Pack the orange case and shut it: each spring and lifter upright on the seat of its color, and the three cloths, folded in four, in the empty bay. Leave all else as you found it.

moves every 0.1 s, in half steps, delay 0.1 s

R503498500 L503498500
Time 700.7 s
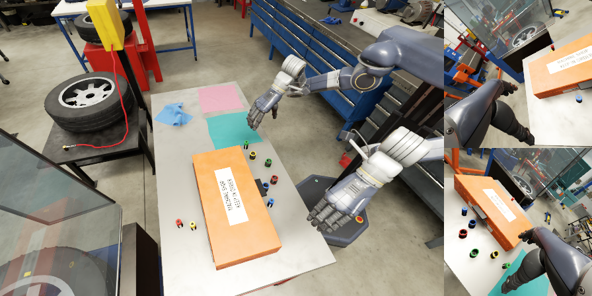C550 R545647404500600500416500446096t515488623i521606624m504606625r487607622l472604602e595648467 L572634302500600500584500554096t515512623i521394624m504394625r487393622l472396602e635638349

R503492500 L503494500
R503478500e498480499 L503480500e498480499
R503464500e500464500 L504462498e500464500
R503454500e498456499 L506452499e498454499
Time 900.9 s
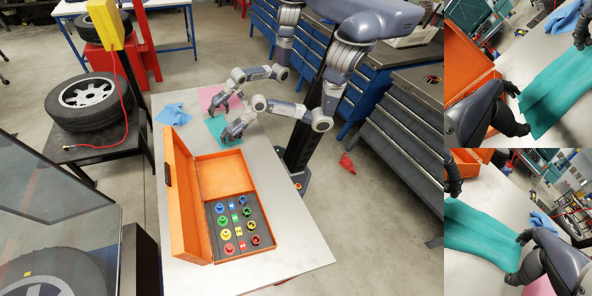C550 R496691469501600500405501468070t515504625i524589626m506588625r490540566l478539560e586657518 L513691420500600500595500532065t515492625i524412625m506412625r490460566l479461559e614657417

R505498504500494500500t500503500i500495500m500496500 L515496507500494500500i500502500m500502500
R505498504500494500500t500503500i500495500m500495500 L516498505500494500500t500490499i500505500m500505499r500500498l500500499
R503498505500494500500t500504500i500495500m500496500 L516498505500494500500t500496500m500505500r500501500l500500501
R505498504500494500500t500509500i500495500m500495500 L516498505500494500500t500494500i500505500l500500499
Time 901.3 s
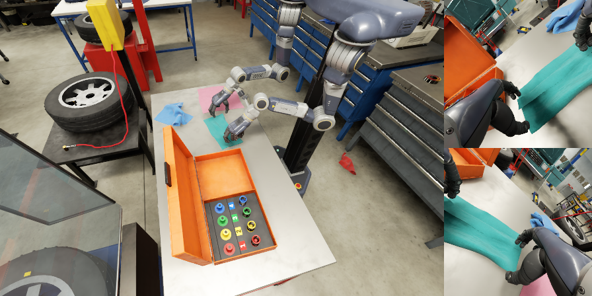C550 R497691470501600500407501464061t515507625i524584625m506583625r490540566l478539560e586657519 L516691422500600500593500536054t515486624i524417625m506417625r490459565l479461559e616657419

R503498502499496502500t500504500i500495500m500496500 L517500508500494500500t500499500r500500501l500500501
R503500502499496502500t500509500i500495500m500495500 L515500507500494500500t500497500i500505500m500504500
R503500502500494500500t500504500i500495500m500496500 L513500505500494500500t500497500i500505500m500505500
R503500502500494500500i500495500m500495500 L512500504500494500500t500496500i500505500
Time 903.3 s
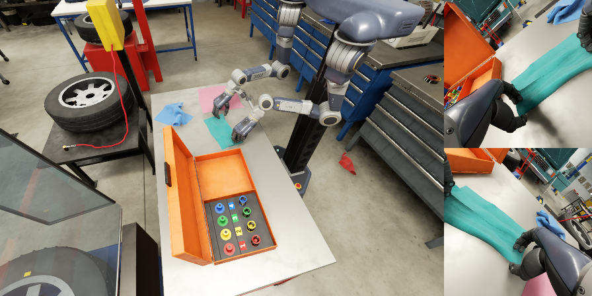C550 R500697472501600500410501457029t515525625i523569625m506570626r490540566l479539560e588657525 L524697426500600500590500544030t515476625i524431625m506431625r490460567l479461560e625655425

R503504500 L501502498
R501504498
R500504500 L502502501
L502502501
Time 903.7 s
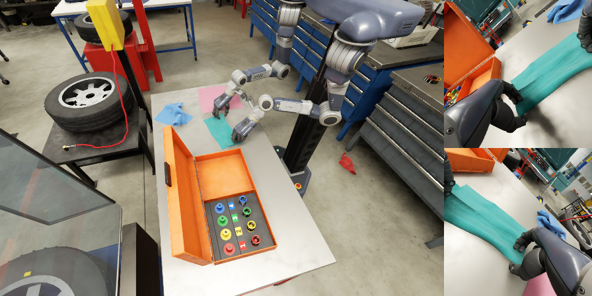C550 R500698472500600500410500457029t515525625i523569625m506569625r490540566l479539560e588657526 L524697425500600500590500544030t515476625i524431625m506431625r490460567l479461560e625655425

R502502501 L502502501
R502504501m501501500 L503502500
L503502500
R504506501t500504499i500499500m500499500 L500502500t500497500m500501500l500500499
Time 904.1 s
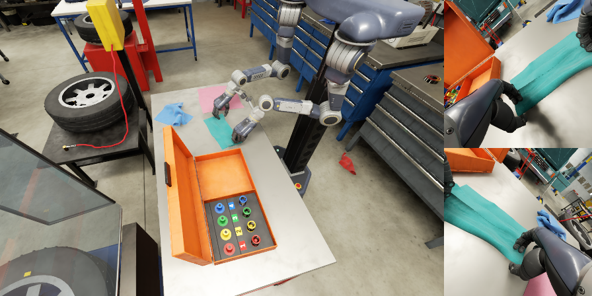C550 R499698472500600500410500457029t515525625i523569625m506569625r490540566l479539560e588657526 L524698426500600500590500544030t515476625i524431625m506431625r490460567l479461560e625655425

Rt501509498i500497499m500497499r500500498l500500498 Lt500491498i500503499m500504498r500500498l500500498
Rt501514497i500494499m500495499r500500497 L503502500t500497499i500501500m500501500r500500499l500500499
R502506501t501514497i499494499m500494499l501500497 L503504500t500492498i500504500m500504499r500500498l501500499
Rt500509497r500500497l501501497 Lt500502501i500498501m500499501r500500501l501500501
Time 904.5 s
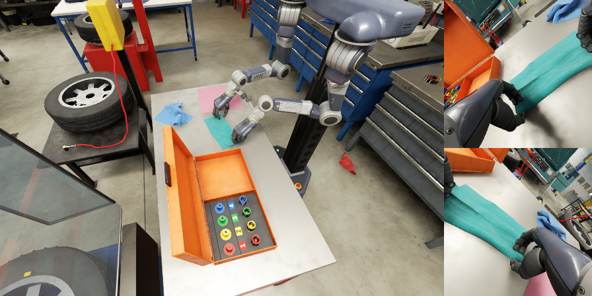C550 R500698472500600500410500457015t516534623i523565624m506565624r490540564l479539558e588657526 L524698426500600500590500544022t515470623i524432625m506433624r490460565l478461559e625655425

R503506502t500503499i500498500m500498500r500500497 Lt500496500i500501500m500501500r500500499l501500500
Rt499500500r500500497l500500498 Lt500502500r500500501l500500501
Rt499496502i501501501r500500497l500500498 L503504500t501492498i500505499m500504499r500500499l500500499
R503506502t499496502m500501501l500500498 Lt501487496i499508498m500508498r500500497l500500497
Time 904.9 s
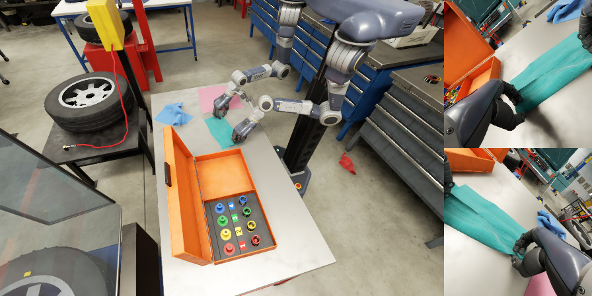C550 R499699472500600500410500457008t516539621i523562624m506562623r490540561l479540555e588657526 L524698426500600500590500544019t515468623i524434625m506434624r490460565l479461559e625655425

Rt500496502r500501498 Lm500507498
Rt500497501r500502500 L502504501t500493498m500504499r500500497
Rm500501501r500501501l500500501 L502504501t500501501i500500501m500500501r500500497l501499498
Rt500498500r500500502l500500502 Lt499505502i500498501m500498501l501499498
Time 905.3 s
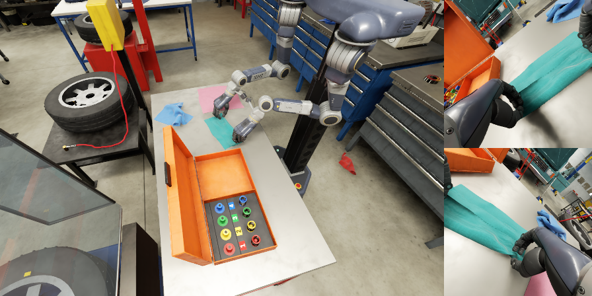C550 R499698472500600500410500457012t515534623i523561624m506562624r490541559l479540553e588657526 L524699426500600500590500544001t516457620i523441623m506441622r490460562l479461556e625655425

Ri500502501r500499503l500500503 Lt499506503i501498502m500498502r500500497l500499498
Rm500501501l500500502 Li501497501r500500499l500500499
Rt500498501l500500502 Lt500506502i501497502m500497502r500500502l500500502
Rt500502500i500501501r500500504l501499503 Lt500508502r500500507l500501506
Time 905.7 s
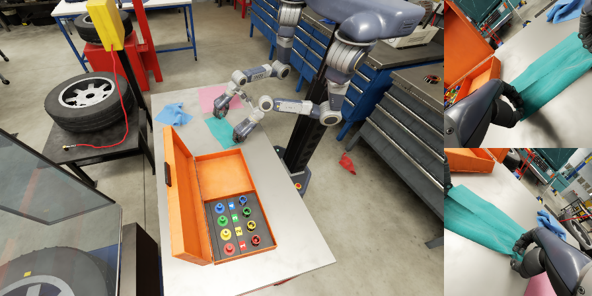C550 R500698472500600500410500457014t515533623i523562624m506562624r490540562l478540556e588657526 L524699426500600500590500544004t515460622i523441624m506441624r491460560l479460554e625655425

Rt501512497i500496499m500496499r500500502l501499501 Lt499510502i501497502m500497502r499499505
Rt500503500i501501501m500500501r500500503l500499502 Lt499511503i501496502m500497502r499499503
Rt501509497i500497499m500496499r500500499l500500499 Lt499510502i501495502m500497502r500500501
Rt501515495i499493498m499493498r500500497l500501498 L503504500t500500501i500499500m500499500
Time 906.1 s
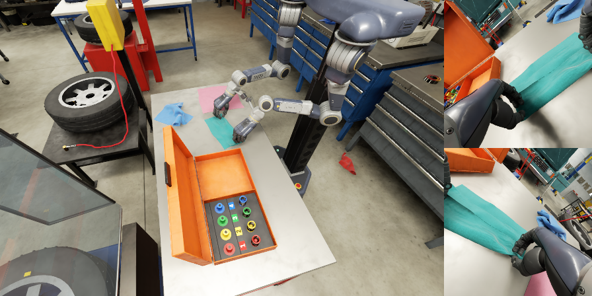C550 R500698472500600500410500457007t516538623i523560624m506561624r490540565l479539558e588657526 L524698426499600500590501544011t515466624i523441625m506440625r490459565l479461560e625655425

Rt502520491i499490496m499490496 Lt501491498i500503499m500503499r500500498l500500498
Rt502516493i499492497r500500497l501501497 Lt501484495i499506498m500506497r500500497l501500497
Rt502512495i499493498m500494498r500500497 Lm500506498
Rt502515493i498491497m500492497l500501498 L502502501t502485494i499507498m500508497r500500497l501499497
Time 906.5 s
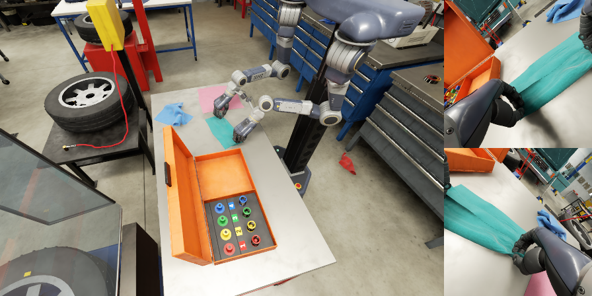C550 R500699472500600500410500457000t516544621i523558624m506558623r491540561l479540555e588657526 L524699426500600500590500544000t516457622i523444624m506443623r490460564l479461558e625655425

Rt502517492i498490497m500491496r499500497l500500498 Lt501488495i499507498r500500497
Rl500500498 Lt502486494i499508497m499507498l500500498
Rt502518492i499489497m500491496r500501497l500501498 L501504498t502485493i498509496m499507497r500500497l500500498
Rr500501498l500501498 Ll500500498
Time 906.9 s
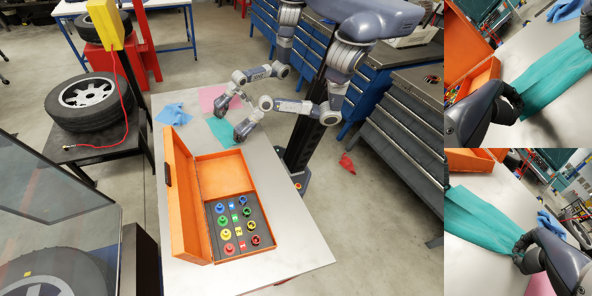C550 R500698472500600500410500457000t516544621i523557624m506557623r490540558l479540553e588657526 L524699426500600500590500544000t516453620i523446624m506447622r490460561l479460555e625655425

Ri498489496m499490496 Lt502487494i498508497m500506497r500499497l500499498
Rt502520491r500501499 Lt502485493i498509497m500507497l500499498
Ri498489496 L503502500t503485493i498510497l500499498
Rr500502499 Lt503484492r499499499
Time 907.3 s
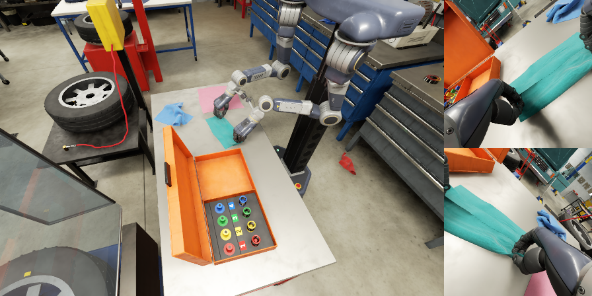C550 R500698472500600499410500457000t515544622i523557624m506557624r490541556l478541551e588657526 L524699426500600500590500544000t515452620i523446624m506448622r490459558l478459552e625655425

Rm500489495 Li499511496m499507496l500499499
Lm499508496r500499499
Ri497488495 Lr500499499
Lr500499499
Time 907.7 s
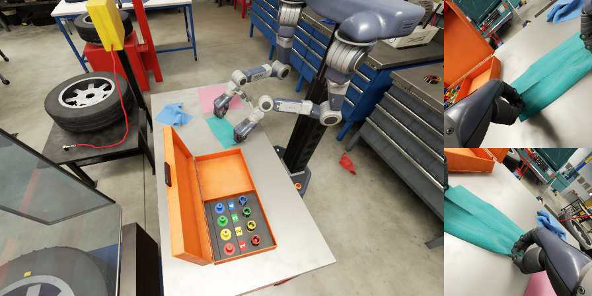C550 R499698472500600500410500457000t516544622i524556625m506556624r490543556l478541551e588657526 L524698425500600500590500544000t516452620i524447624m505449622r490458556l478458551e625655425

Lt502484492
L502504501
hold
L502502501t502485493m500506497
L502496501500500500500t501494498i498506498m500502500r500501502l500501501
L503488502499500502500t500507502i500498500m501495502r500502506l500501504
L503480505496500505500t499513504i500495501m501492503r500502509l501502505
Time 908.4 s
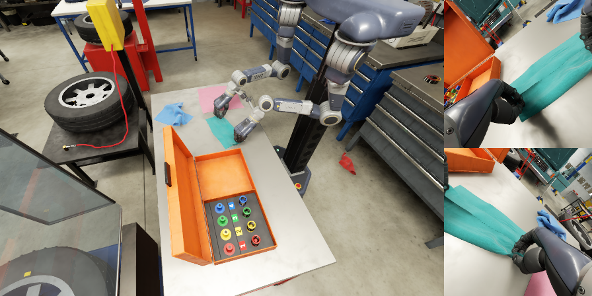C550 R500698472500600500410500457000t516544622i523557624m506556624r490543556l478541551e588657526 L524698426500600500590500544000t516452621i524446625m505450623r490458557l478459552e625655425

L503480505497498508500t499515503i500493501m501490502
L505488507497498508500m501493501l500500502
L505492507497498508500t500508500i499494500m501493500r500500502l500500502
L504494508495498509500t500505500
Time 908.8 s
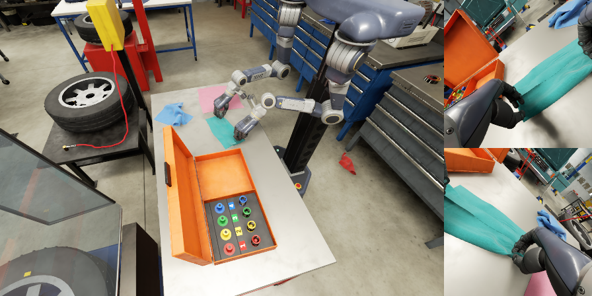C550 R500698472500600500410500457000t516544622i523557625m506556624r490543556l478541551e588657526 L524695427495600497589506545012t515467624i524440626m506440625r490460565l478460556e628654426

L505498509495498509500t500506500i500495500m500495500l500500502
L507500508495498509500i500496500
L507500508495498509500t500505500i500495500m500496500l500500501
L505500507495498506500i500497500
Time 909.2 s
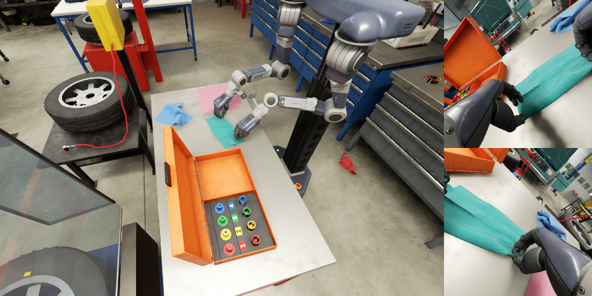C550 R500698472500600500410500457000t516544622i523557625m506556624r490543556l478541551e588657526 L525694428488599494588514546023t515472624i524434625m506434625r490460566l478460558e631653428

L505504507496498505500i500497500m500497500
L505510504l501501501
L503514502
hold
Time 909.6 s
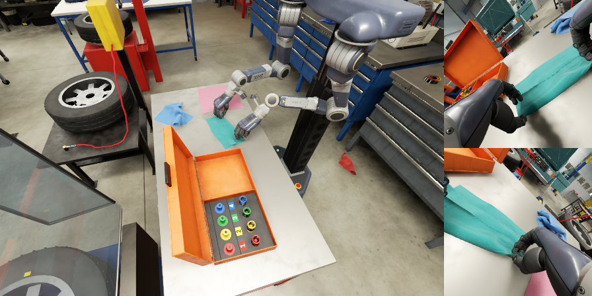C550 R500698472500600500410500457000t516544622i523557625m506556624r490543556l478541551e588657526 L526696429485599492587517547029t515475624i524431625m506431625r490460566l478461559e634652429

hold
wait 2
L502502501
hold
L501502498
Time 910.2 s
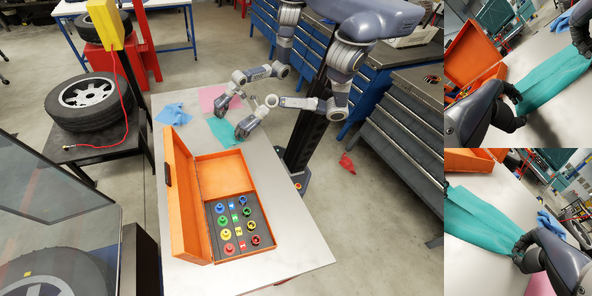C550 R500698472500600500410500457000t516544622i523557625m506556624r490543556l478541551e588657526 L526697429485599492587517547029t515475624i524431625m506431625r490460566l479461560e634652429

L501502498
L500504500
hold
L500502500
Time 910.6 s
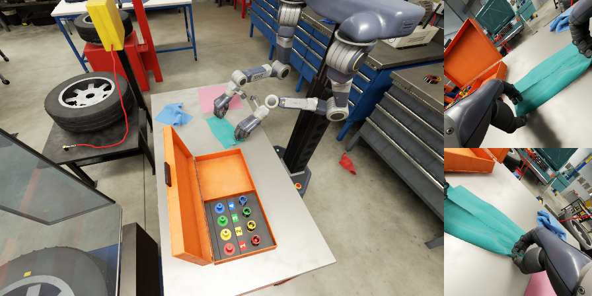C550 R500698472500600500410500457000t516544622i523557625m506556624r490543556l478541551e588657526 L526697429485599492587517547029t515475624i524431625m506431625r490460566l479461560e634652429

hold
L500502500
L500502500t500499500i500501500
L502504501t501492499i500504499m500503499r500500499l500500499
Lt502483496i499508498m500508498r500500497l500500497
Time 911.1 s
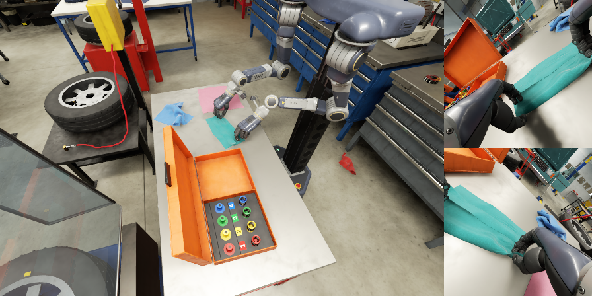C550 R500698472500600500410500457000t516544622i523557625m506556624r490543556l478541551e588657526 L526698429485599492587517547029t515475624i524431625m506431625r490460566l479461560e634652429

Lt503477493i499511497m500511496l501500497
Lt502484495m500508497r500500497
L501500498i499506499m500505499r500500497l501499498
L501502498t498517506i501493503m500494504r500500503l500500503
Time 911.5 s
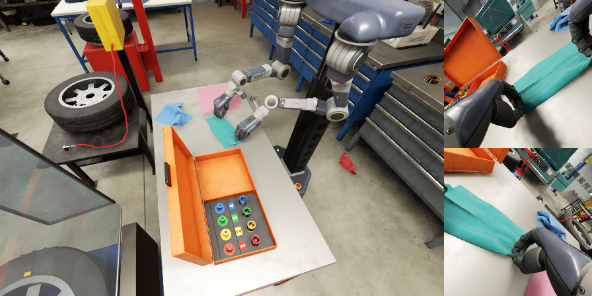C550 R500698472500600500410500457000t516544622i523557625m506556624r490543556l478541551e588657526 L526698429485599492587517547000t517454618i523442622m506441621r490460563l479461557e634652429

L500502500t498511505i501495502m500496503r500500503l500500503
L500502500t498513505i501495502m500497503r500500504
Lt499502501i500501500m500501500r500500501l500500501
Lt499504502i500500501m500500501
L502506501t500502501i500501500m500501500
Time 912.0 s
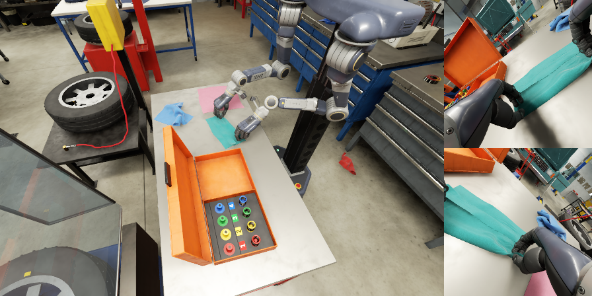C550 R500698472500600500410500457000t516544622i523557625m506556624r490543556l478541551e588657526 L526698429485598492587517547009t516462623i524437625m506438625r490460566l479461559e634652429

Lt500493498i499504499m500505498r500499498l500500499
L501508498t500504501i500501500m500501500r500499500l500500501
L501506498t500497499i500504499m500503499r500500499l500500499
Lt499506503i501503501m500501501r500500501l500500501
Lt500498500i500503499m500503499r500500499l500500499
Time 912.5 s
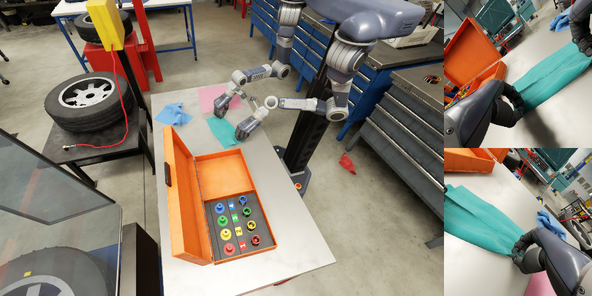C550 R500698472500600500410500457000t516544622i523557625m506556624r490543556l478541551e588657526 L526699429485599492587517547004t516459622i523439625m506440625r490459565l479461559e634652429

Lt501488496i499507498m499508497r500500497l500500498
Lt502479490i498512495m499512494l501500497
L500504500r500500497
Lt502486493m500508497r500500497l501499498
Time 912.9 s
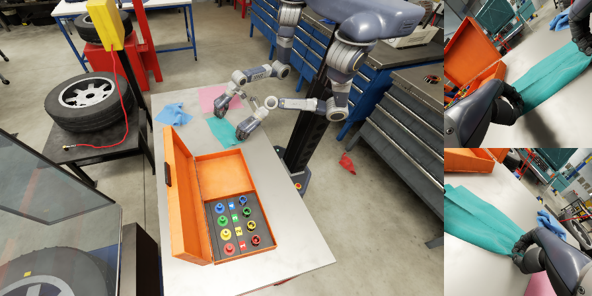C550 R500698472500600500410500457000t516544622i523557625m506556624r490543556l478541551e588657526 L526699429485599492587517547000t516452620i523445624m506447622r490460563l478461557e634652429

Lt502488494i498508497m500506497l501499498
R500500500500500500500 L500500500t499511505i500496502m501495503r500500504l500500504
Lt500501501i499501500m500500501r500500504l500501503
Lt501491496i498507497m500505498r499499501l500500501
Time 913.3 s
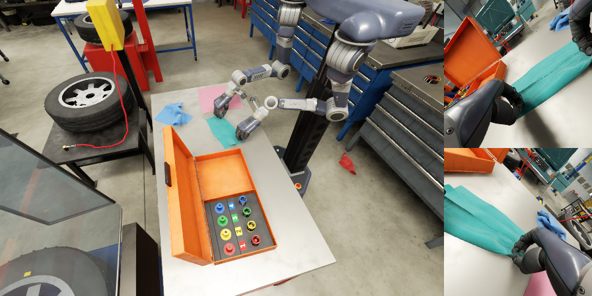C550 R499698472500600500410500457000t516544622i523557625m506556624r490543556l478541551e588657526 L525699429485599492587517547000t516454621i523444625m506447623r491460563l479461557e633652429

Lt502483492i498511496m499509496r500500497l500500497
Lr500500497
Lt499511504i501499502m500495503r500501503l500500502
Li501498501m501494503l500500502
Lm501493503r500499503
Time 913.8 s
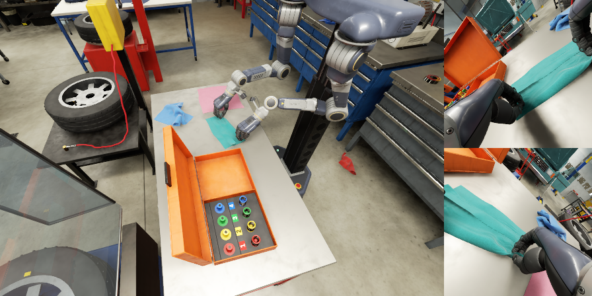C550 R499698472500600500410500457000t516544622i523557625m506556624r490543556l478541551e588657526 L525699429485599492587517547000t516452621i523445625m505448623r490460562l479461556e633652429

Lt499509503m501494503r500500502l500500502
Lt499510502m501495502r500500501
L504502501t499513502i500498500m501494501
L504498501501500498500t499513502
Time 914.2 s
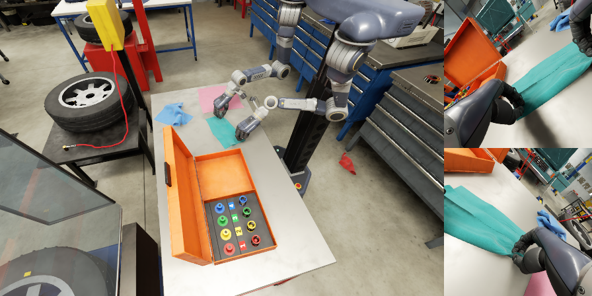C550 R499698472500600500410500457000t516544622i523557625m506556624r490543556l478541551e588657526 L525698429485598491587517547000t515457623i524443625m506443626r490460566l478461559e633652429

L503492500502500497500t500515502i499496500m500494500
L500484497502500497500t500513502m500499500
L495480496502500497500t500511501i500496500m499499499
L495484496504500495500t500501500
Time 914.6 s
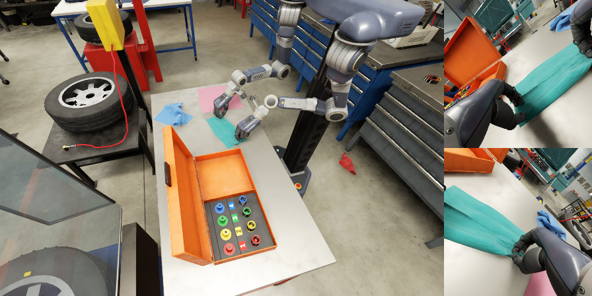C550 R499698472500600500410500457000t516544622i523557625m506556624r490543556l478541551e588657526 L525697429487599493587515547018t515472625i523440625m507437626r490460566l478461560e633652429

L497492498502500494500i500496500m500498499
L497496498502500494500t500496499m500498500
L497496498504500495500t500500499i500495500m500496500
L496496499504500495500
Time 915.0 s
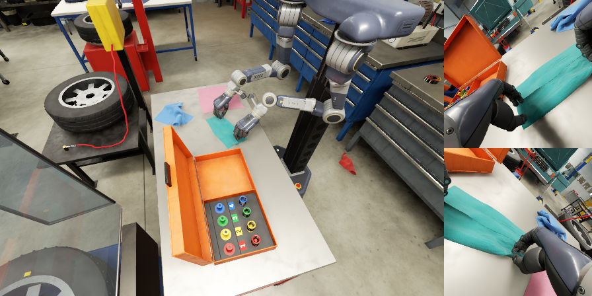C550 R499698472500600500410500457000t516544622i523557625m506556624r490543556l478541551e588657526 L524695428491599495587511547022t515473625i524436625m506436625r490460566l478461560e629653427

L496496499t500504500i500495500m500495500
L497498498502500494500
L495500496502500494500t500504500i500496500m500496500
L497500498502500497500
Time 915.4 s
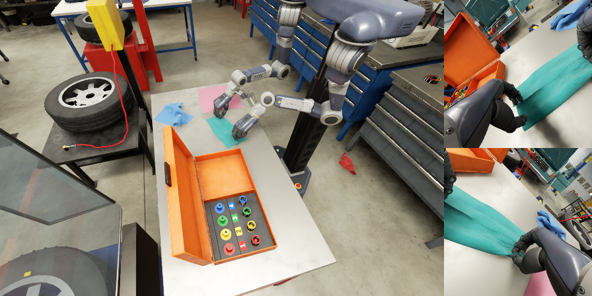C550 R499698472500600500410500457000t516544622i523557625m506556624r490543556l478541551e588657526 L523694428494600497588506547029t515475624i524431625m506431625r490460566l478461560e626655425

L497502498502500497500i500498500m500498500
L498508499t500501500
L498512499
hold
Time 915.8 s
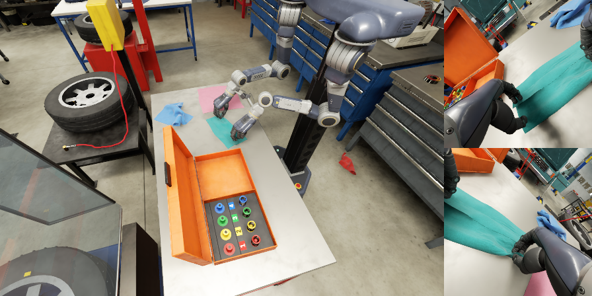C550 R499698472500600500410500457000t516544622i523557625m506556624r490543556l478541551e588657526 L522695427497600498588503548035t515478624i524428625m506428625r490460566l478461560e624655423

hold
hold
L502500501
L502504501
hold
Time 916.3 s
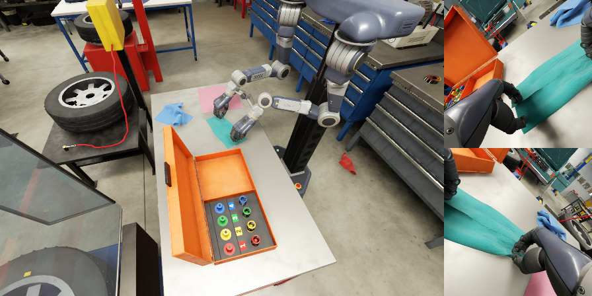C550 R499698472500600500410500457000t516544622i523557625m506556624r490543556l478541551e588657526 L522696427497600498588503548035t514478624i524428625m506428625r490460566l478461560e623655423

L501502498
L501502498
L502504501
hold
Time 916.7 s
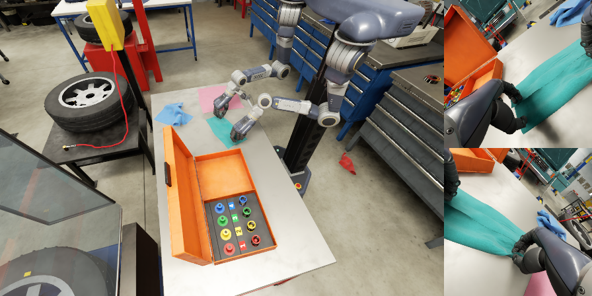C550 R499698472500600500410500457000t516544622i523557625m506556624r490543556l478541551e588657526 L522697427497600498588503548035t514478624i524428625m506428625r490460566l478461560e624655423

hold
L501502498
Lt501499500m500501500
L503502500t501496500i500502500m500502500
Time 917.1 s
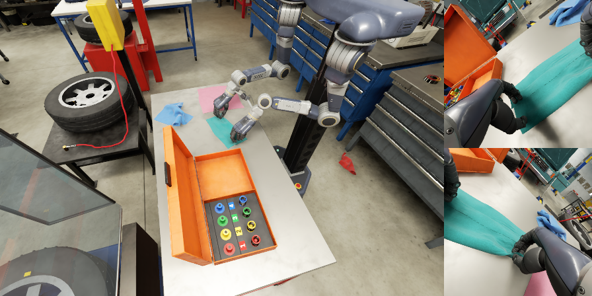C550 R499698472500600500410500457000t516544622i523557625m506556624r490543556l478541551e588657526 L522697427497600498588503548035t514478624i524428625m506428625r490460566l478461560e624655423

L502502501t501488498i499505499m500505498r500500498l501500498
L502504501t501482495i499509498m500509497r500500497
Lt501486497l501500497
L501502498t500495499i500503500m500503500r500500497l501500497
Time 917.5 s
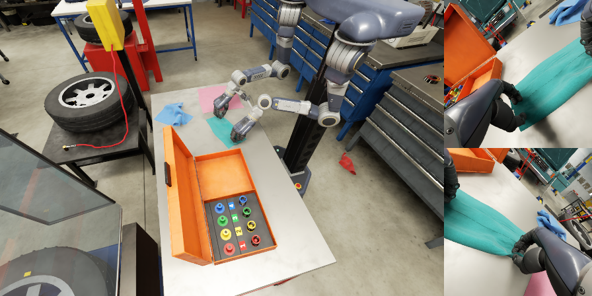C550 R499698472500600500410500457000t516544622i523557625m506556624r490543556l478541551e588657526 L522698427497600498588503548020t516468623i523433624m506433624r490460565l479461558e624655424

L501502498t499512504i501496502m500496503r500500502l500500502
L502502501r500500502l500500502
L502504501t499509502m500497502r500500503l500500503
Lt500505501i501499501
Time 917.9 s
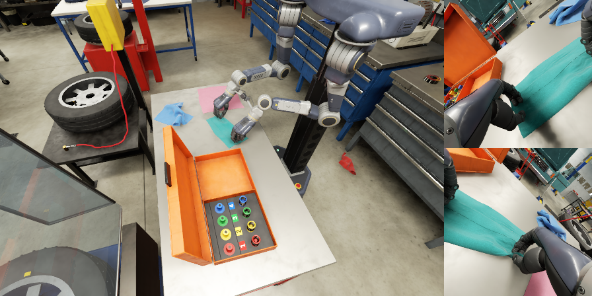C550 R499698472500600500410500457000t516544622i523557625m506556624r490543556l478541551e588657526 L522698427497600498588504548019t515468623i523434625m506435624r490460565l479461558e624655424

Lt500502501m500499501l500500501
Lt500499500i500501500m500501500
Lt501491498i499504499m500504499r500499498l500500498
Lt502484496i499507498m500507498r500500497
L503504500t501487496l501500497
Lt502484494i499509497m500508497r500500497l501499497
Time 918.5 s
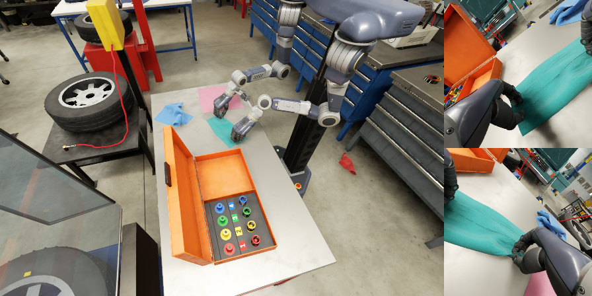C550 R499698472500600500410500457000t516544622i523557625m506556624r490543556l478541551e588657526 L522698427497600498588504548009t516463622i523438625m506438624r490460564l479461558e624655423

Lt501490496r500500497
L502504501r500500497l500500498
L502504501t499512505i501495502m500495503r500500504l500501504
Lt499505503i500499501m500499502r499499503l500501503
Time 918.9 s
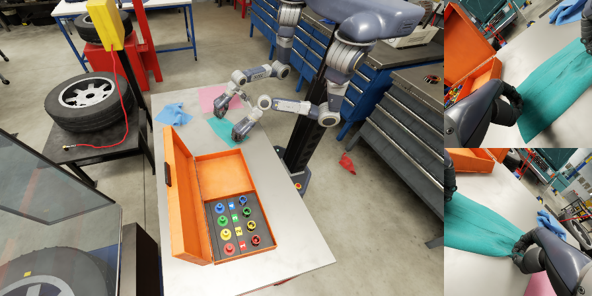C550 R499698472500600500410500457000t516544622i523557625m506556624r490543556l478541551e588657526 L522699427497600498588504548000t517452619i523443623m506445621r491460561l479460555e624655423

Lt498512505i501497503m500497504r499499505l500500504
Li501499502l500500502
L503506500t499504502i501496502m500497502
Lt501492498i500500499m500502499r500500499l500500499
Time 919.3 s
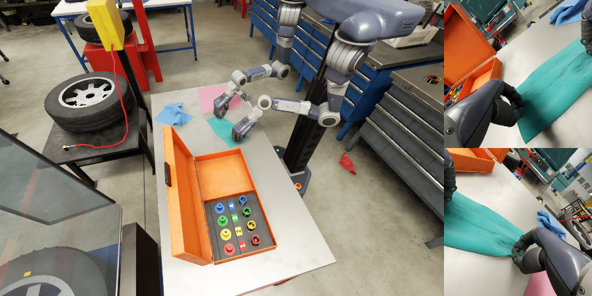C550 R499698472500600500410500457000t516544622i523557625m506556624r490543556l478541551e588657526 L522698427497600498588504548001t516460623i523443624m506444624r490460565l479461559e624655424

Lt501486495i499504498m500505498r500500497l501500497
L503506500t501484494i499505498m500507498
Lt501487495i499505499m500505498r500500497l501499497
Lt502484492i499508498m499507497r500500497
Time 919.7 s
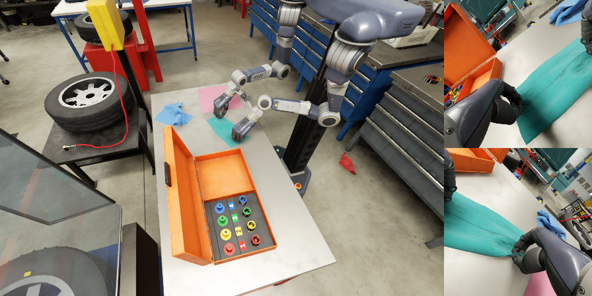C550 R499698472500600500410500457000t516544622i523557625m506556624r490543556l478541551e588657526 L522699427497600498588504548000t516453621i523444623m506447623r490460563l479461557e624655424

L502500501500500500500t499505503i501498502m500500502r500500503l500500503
Lt499504503i501500501m500501502l500501504
Lt499503503i501501501
Lt499498501i501503501m500503501
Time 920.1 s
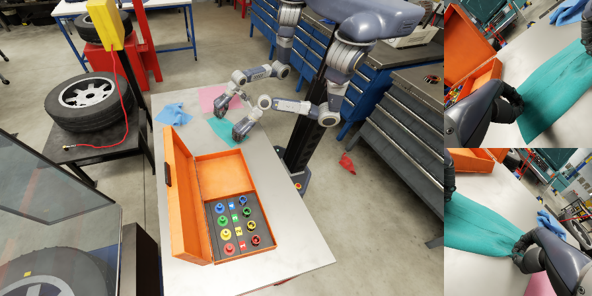C550 R499698472500600500410500457000t516544622i523557625m506556624r490543556l478541551e588657526 L522698427496600498588504548000t516456624i523444625m506448624r490460565l479461559e624655424

L503502500t499497500m500503501
Lt499499500m500499501
L502500501t499507499i499498500m500494500
L503496502500500500500t499503499i499501499m500497500
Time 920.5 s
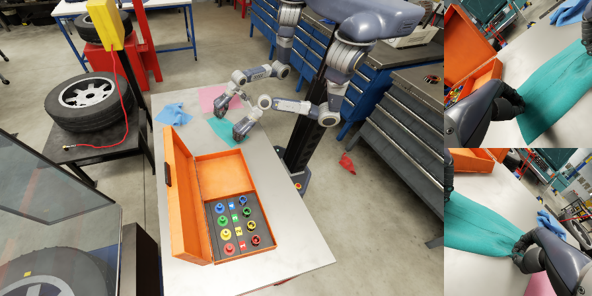C550 R499698472500600500410500457000t516544622i523557625m506556624r490543556l478541551e588657526 L522698427496600498588504548000t516456625i524446626m506449626r490460566l479461560e624655424

L504490501t499508499i500495499m500491500
L504484501499500502500t500502500i500498500m500496500
L505484504t500507500i500493500m500494500
L506488505499502502500t500503500i500497500m500499500
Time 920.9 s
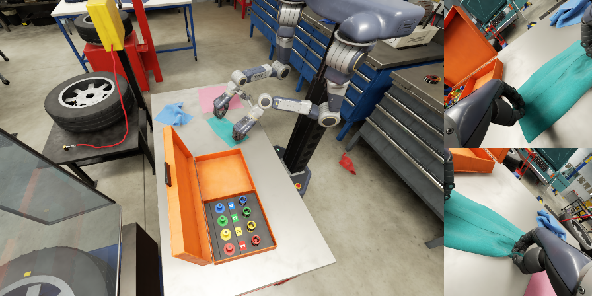C550 R499698472500600500410500457000t516544622i523557625m506556624r490543556l478541551e588657526 L522696427496600498588505548005t515462624i524443625m506441625r490460566l479461560e624655424

L506492505t500507500i500494500m500495500
L508496503500502503500t500502500i500498500m500499500
L506498502t500507500i500494500m500494500
L506496502499500502500t500502500i500498500m500499500
